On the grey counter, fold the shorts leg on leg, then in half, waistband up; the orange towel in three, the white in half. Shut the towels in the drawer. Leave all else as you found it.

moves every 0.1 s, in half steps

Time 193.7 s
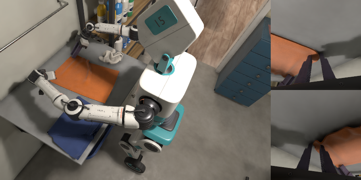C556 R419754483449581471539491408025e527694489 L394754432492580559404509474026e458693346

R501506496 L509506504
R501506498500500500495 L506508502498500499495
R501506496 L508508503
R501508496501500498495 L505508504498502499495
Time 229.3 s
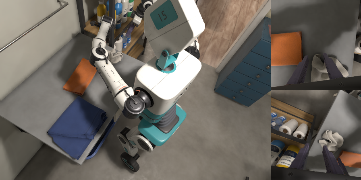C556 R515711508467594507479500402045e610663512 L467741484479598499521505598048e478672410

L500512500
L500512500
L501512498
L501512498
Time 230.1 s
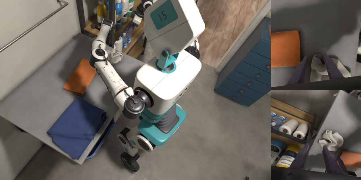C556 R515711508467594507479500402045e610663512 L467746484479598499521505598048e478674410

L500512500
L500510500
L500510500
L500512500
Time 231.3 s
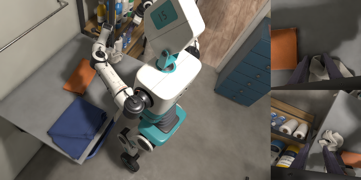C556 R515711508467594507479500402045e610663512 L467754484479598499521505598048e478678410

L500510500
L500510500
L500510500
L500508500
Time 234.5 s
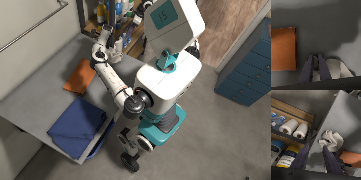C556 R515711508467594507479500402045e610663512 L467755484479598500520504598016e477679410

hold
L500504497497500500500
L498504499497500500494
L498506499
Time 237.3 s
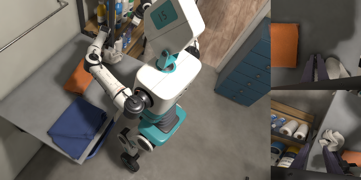C556 R514713507467594509473500404045e609663512 L467754484484598509509492599008e470678404

R485518496500510500500 L504488495518482489500
R484520495499510502500 L502490494518480489500
R476526495496512502500 L503488492518480489500
R466532492493514502500 L503486490518482489500
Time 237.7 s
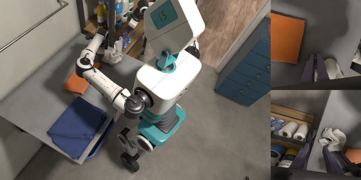C556 R510718506467594511465498406045e605664513 L468751482490597521493478597008e461677394

R454536491495516504500 L501488488518482489500
R448540489495516504500 L500488487520480487500
R452540492493516502500 L500490490520480487500
R458538493495514504500 L502494494517482490500
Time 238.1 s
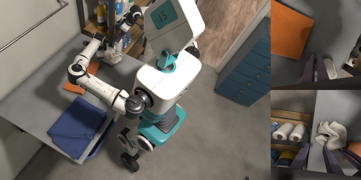C556 R499726504467594510454493412045e595666513 L468748480494594535476465590008e455678384

R467534498498510503500 L502498497510490493500
R476530499
R480528500 L499500502500500500500
R483526500
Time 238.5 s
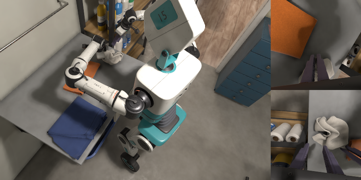C556 R493733504467594510450492414045e589669513 L468748480495592539471461587007e453678381

R487522500 L500500500
R489518502e491500498 L500500500500500500500
R493514500
R497508500
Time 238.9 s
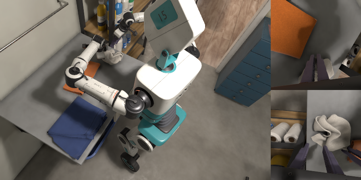C556 R491738504466594510450492414045e587670512 L468748480495592539471461587007e453678381

hold
hold
hold
R500502500
R497508500
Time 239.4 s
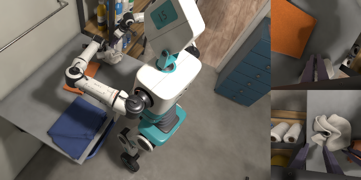C556 R491738504466594510450492414045e587670512 L468748480495592539471461587007e453678381

R496510502
R496510502
R496510502
R496512502
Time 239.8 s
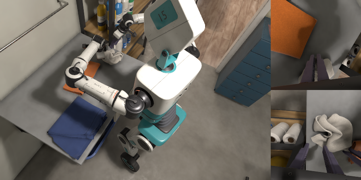C556 R490741504466594510450492414045e586671512 L468748480495592539471461587007e453678381

R496510502
R496510502
R499510502
R499512502
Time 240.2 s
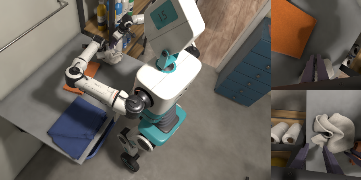C556 R489743505466594510450492414045e585672512 L468748480495592539471461587007e453678381

R497512500
R497512500
R499510502
R499510502
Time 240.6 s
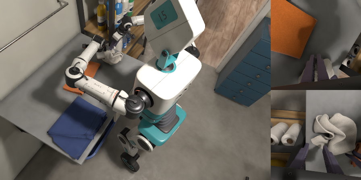C556 R489745505466594510450492414045e585674512 L468748480495592539471461587007e453678381

R499510502
R499512502
R500512500
R500510500497500500500
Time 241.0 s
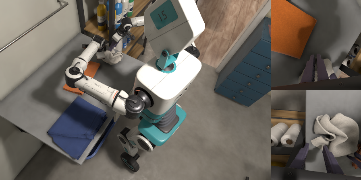C556 R488748505466594510450492414045e584675512 L468748480495592539471461587007e453678381

R500510500
R500510500500500500500
R500512500
R500512500
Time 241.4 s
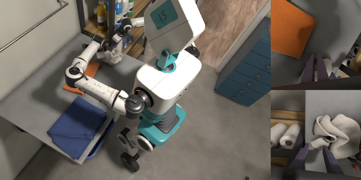C556 R488750505466594510450491414045e584676512 L468748480495592539471461587007e453678381

R500512500
R500510500
R500510500
R500512500
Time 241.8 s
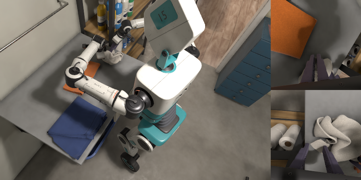C556 R488753505466594509450491414045e584677512 L468748480495592539471461587007e453678381

R500512500
R500512500
R500510500
hold
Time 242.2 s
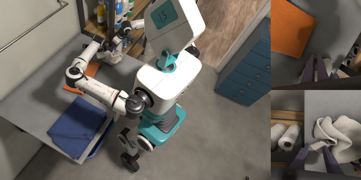C556 R488754505466594509450490414045e584678512 L468748480494592539471461587007e453678381

hold
hold
L500500500
R500508500501500498495
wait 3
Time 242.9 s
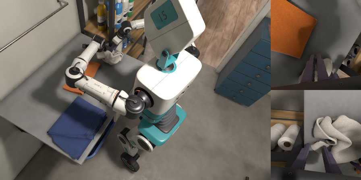C556 R488754505466593509451490414040e584678512 L468748480494592539471461587007e453678381

R503508502
hold
R502506501501502498494
R501508498
R500508497501500498495
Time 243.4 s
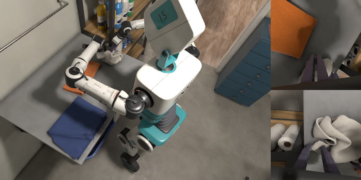C556 R488754505466593510450491414034e584678512 L468748480494592539471461587007e453678381

R499508494
R501508496501500498495
R499508494
R499508494500500497495
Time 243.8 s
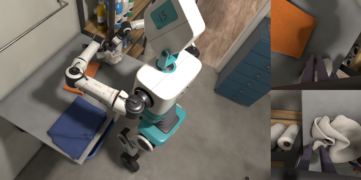C556 R487754504465593510450491414024e583678512 L468748480494592539471461587007e453678381

R499508494
R499508494501500498495
R498508493
R499508494498500499495
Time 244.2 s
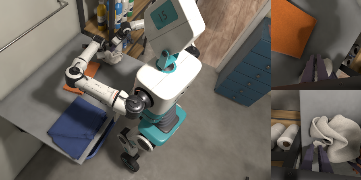C556 R487754503466593510450491414014e582678512 L468748480494592539471461587007e453678381

R499506494
R499506494500500497497
R499506492
hold
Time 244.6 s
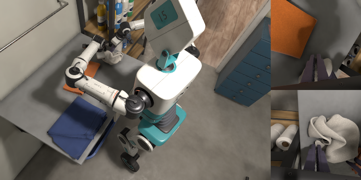C556 R486754502466594510450491414005e581678512 L468748480494592539471461587007e453678381

R499508494500500500500
R499506494
R499506494
hold
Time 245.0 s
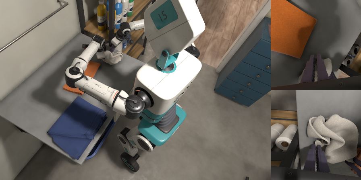C556 R486754501466593510450491414005e581678512 L468748480494592539471461587007e453678381

R501508498
hold
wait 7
R501502498 L501496498
R504498498501496498500 L501492496502498501500
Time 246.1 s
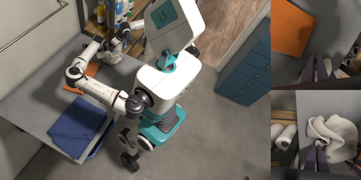C556 R486753501466593510450491414005e581678512 L468747479494592539471461587007e453678381

R505490496501494498500 L503484492
R508480496500496500500 L506478489502500501500
R509470494500494500500 L508472489500500503500
R510464493500492500500 L510466487500500503500
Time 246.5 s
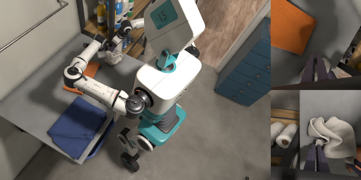C556 R488748500466593509454491411005e583676512 L470742477492591540471459587007e452675379

R512462494501494498500 L512462484
R513458492501494498500 L511462481502500501500
R513454492500494500500 L511460481
R514452491500492500500 L513458482500500503500
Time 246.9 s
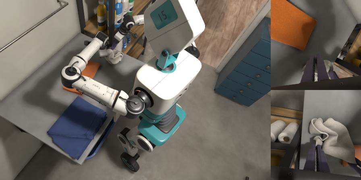C556 R491739498465593508459492409005e586672512 L472733473491591541471458586007e451671375

R517448490502490501500 L514454481500502507500
R517442490502490504500 L515450476500504507500
R520436490503490502500 L519444471500506507500
R521430488503490502500 L521442471498506509500
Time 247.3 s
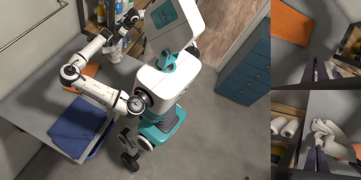C556 R495725496463592507466493406005e592667513 L476721468487590542477456587007e452664372

R522426487502490504500e528468496 L521440471498506509500e508456489
R523424485502490504500 L521438471497506508500
R521426485503490502500 L520436473498506509500
R520428487503490502500 L519438474500506507500
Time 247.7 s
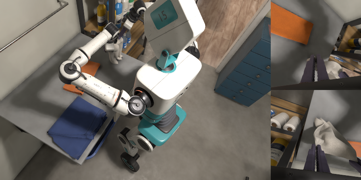C556 R500708493459591506474494404005e597661512 L481707461483589542484455588007e453655369

R517430487502490504500 L518438476500506507500
R516434489502490504500 L518438476501506508500
R514434491502492504500 L517438477501506508500
R513434490504492505500 L514438478501506508500
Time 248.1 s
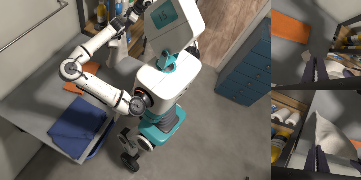C556 R504693490455589505480496402005e601657511 L485693456479587544491453588007e456648366

R511436488504492505500 L513436480501506508500
R511438488502492504500e507474490 L513436480501508508500
R510442490503492502500 L511440481500506507500
R507448490505494504500 L509446484500504507500
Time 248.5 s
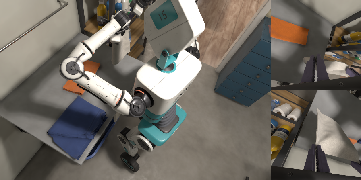C556 R506679488452588504487498401005e603652509 L488679452476586546498452588007e459641364

R505462494502496504500 L507458490501504506500
R502472497500496503500 L505472494500504503500e510484490
R501486498 L502486497
hold
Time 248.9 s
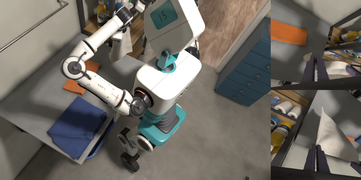C556 R507674487451587504489498401005e603650508 L489674450475585547501452588007e461638362

L500500500
hold
hold
hold
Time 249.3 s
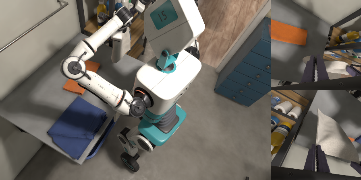C556 R507674487451587504489498401005e603650508 L489674450475585547501452588007e461638362

hold
hold
hold
hold
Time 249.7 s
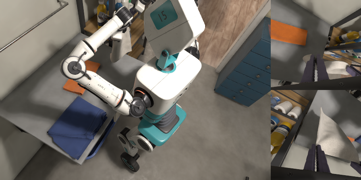C556 R507674487451587504489498401005e603650508 L489674450475585547501452588007e461638362

hold
hold
hold
hold
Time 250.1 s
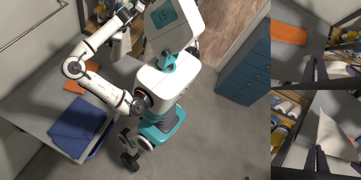C556 R507674487451587504489498401005e603650508 L489674450475585547501452588007e461638362

hold
hold
hold
hold
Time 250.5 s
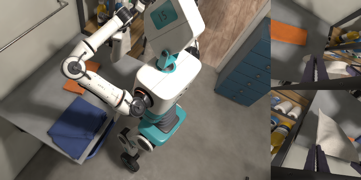C556 R507674487451587504489498401005e603650508 L489674450475585547501452588007e461638362

hold
hold
hold
hold
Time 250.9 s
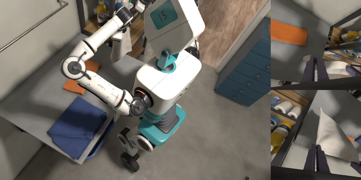C556 R507674487451587504489498401005e603650508 L489674450475585547501452588007e461638362

hold
hold
hold
hold
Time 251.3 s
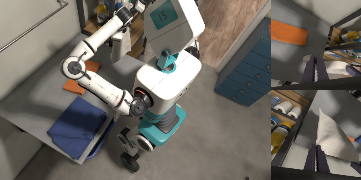C556 R507674487451587504489498401005e603650508 L489674450475585547501452588007e461638362

hold
hold
hold
R500494500 L497494500503498500500
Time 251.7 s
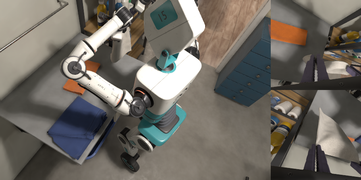C556 R507674487451587504489498401005e603650508 L488674450475585547501452588007e461638362

R500488500499502502500 L496488499504494498500
R498482499499504502500 L494482498504490495500
R498476499499506502500 L493476500505486494500
R497472498498506503500 L491472498506484492500
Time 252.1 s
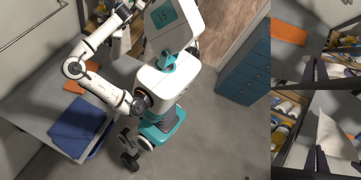C556 R506670487450586505485497401005e602648507 L487669450474584548491449585007e461637361

R497470498498506503500 L490470497507484490500
R498470499498506503500 L490470497507482490500
R497468498498506503500 L488470499507482490500
R498468499498506503500 L490470500507484490500
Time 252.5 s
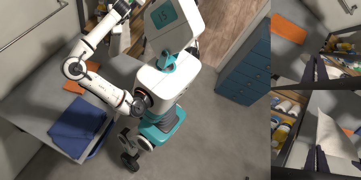C556 R506663487448585505481494402005e601645506 L485663450474583549476445580007e462635360

R498470499499506502500 L488468499507482490500
R496470499499506502500 L488468499508482493500
R497470498498506503500 L490470497508484493500
R498472499498506503500 L491472498506484492500
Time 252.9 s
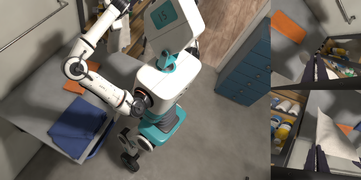C556 R505656486447584506476492403005e599642504 L482656449473582550462443573007e464633358

R498474499498506503500e500482490 L491474498506486492500
R498480499499506502500 L493480500505490494500
R498486499499504502500 L496486499504492495500
hold
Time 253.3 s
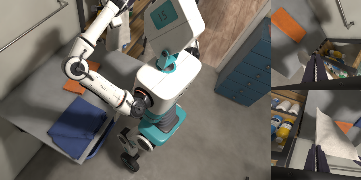C556 R505652486446584507473491404005e599639502 L481652449473582551454442568005e465632358

R499498502
hold
R500500500 L500500500500500500490
hold
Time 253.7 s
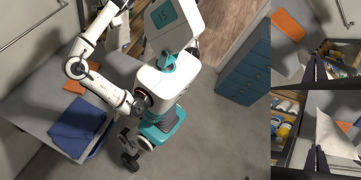C556 R505652486446584507473491404005e599639502 L481652449473582551454442568005e465632358

L500500500
hold
hold
hold
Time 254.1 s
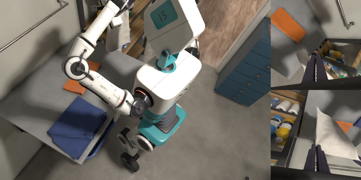C556 R505652486446584507473491404005e599639502 L481652449473582551455442568004e465632358

hold
B496500500
B485500500
B470500500
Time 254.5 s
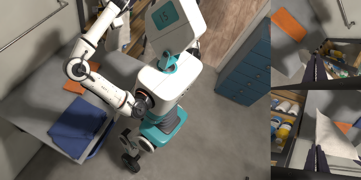C556 R507653484446584507473490404005e601639500 L483652447473582551454443568004e467632356

B457500501
B448500501
B445500501
B447500501
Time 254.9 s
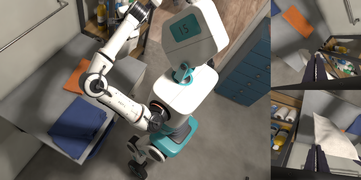C556 R525652468446584507474491404005e617639486 L501652431473581551454442568004e483632342

B454500500
B465500500
B480500500
hold
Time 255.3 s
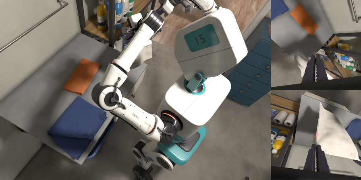C556 R535652458445583507474491404005e629639475 L512651421472581551455442567004e495632331

hold
hold
hold
hold
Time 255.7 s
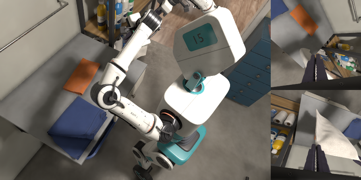C556 R534652459446584507474491404005e628639476 L510652422473582551454442568004e494632331

hold
hold
hold
hold
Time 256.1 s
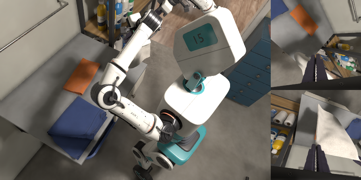C556 R534652459446584507474491404005e628639476 L511652422473582551454442568004e495632331

hold
hold
hold
hold
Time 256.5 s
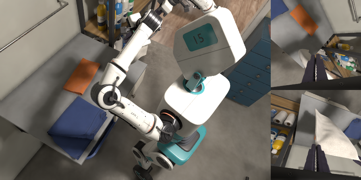C556 R534652459446584507474491404005e628639476 L511652422473582551454442568004e495632331

hold
hold
hold
hold
